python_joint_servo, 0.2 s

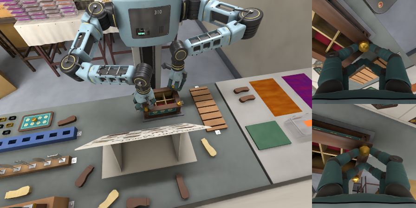R joints 67 32 -72 103 76 -102 143, 426 -95 89, -9 -2 -100, 25 -97 0, 17, tips 17 -16 129, 19 18 131, -19 4 126, -19 -5 126. L joints 96 36 -105 127 -98 81 -137, 351 93 90, 8 6 -100, -66 75 -1, 18, tips 19 16 130, 19 -17 130, -19 -5 127, -19 5 127. Torso joints 671. Base. Camera 840 -119 691, -56 11 -82, 20 98 -1
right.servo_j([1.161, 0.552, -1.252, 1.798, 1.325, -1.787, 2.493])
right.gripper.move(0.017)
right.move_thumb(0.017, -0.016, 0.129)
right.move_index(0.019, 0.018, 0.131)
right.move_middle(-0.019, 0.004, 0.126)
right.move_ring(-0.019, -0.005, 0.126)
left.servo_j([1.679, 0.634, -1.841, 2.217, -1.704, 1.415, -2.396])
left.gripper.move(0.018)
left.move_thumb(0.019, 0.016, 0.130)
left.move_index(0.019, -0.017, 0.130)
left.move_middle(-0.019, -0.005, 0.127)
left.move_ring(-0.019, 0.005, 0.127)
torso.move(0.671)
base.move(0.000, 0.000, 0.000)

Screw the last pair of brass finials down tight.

right.servo_j([1.147, 0.549, -1.237, 1.795, 1.326, -1.781, 2.725])
right.gripper.move(0.002)
right.move_thumb(0.019, 0.010, 0.115)
right.move_index(0.019, -0.024, 0.102)
right.move_middle(-0.019, -0.022, 0.107)
right.move_ring(-0.019, 0.021, 0.107)
left.servo_j([1.700, 0.625, -1.866, 2.222, -1.715, 1.379, -2.621])
left.gripper.move(0.003)
left.move_thumb(0.018, -0.011, 0.115)
left.move_index(0.019, 0.024, 0.103)
left.move_middle(-0.019, 0.023, 0.106)
left.move_ring(-0.019, -0.024, 0.105)
torso.move(0.669)
base.move(0.000, 0.000, -0.001)
